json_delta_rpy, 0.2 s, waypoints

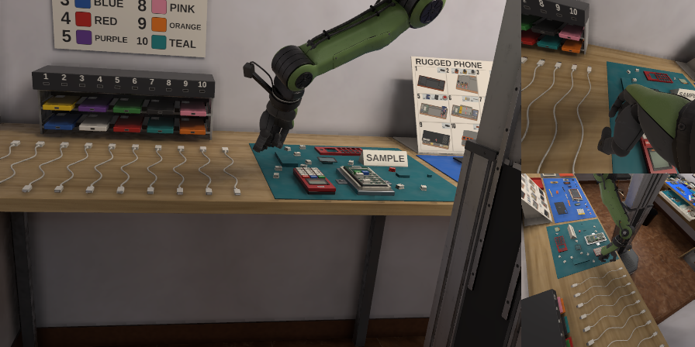R 211 -450 61, 33 2 -94, -44 -88 -17, 12, tips 18 28 106, 17 66 108, 6 43 74, -10 40 66. Base. Camera 473 559 355, -24 -92 -31, -97 23 7

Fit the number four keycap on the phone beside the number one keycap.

{"arm": {"position": {"x": -16.6, "y": -29.8, "z": -0.7}, "rotation": {"roll": -1.8, "pitch": 2.9, "yaw": 8.4}, "thumb": {"thumb_x": 0.0, "thumb_y": 0.1, "thumb_z": 0.0}, "index": {"index_x": -0.2, "index_y": -0.1, "index_z": -0.2}, "middle": {"middle_x": 0.0, "middle_y": 0.1, "middle_z": 0.2}, "ring": {"ring_x": 0.0, "ring_y": -0.2, "ring_z": -0.4}}}
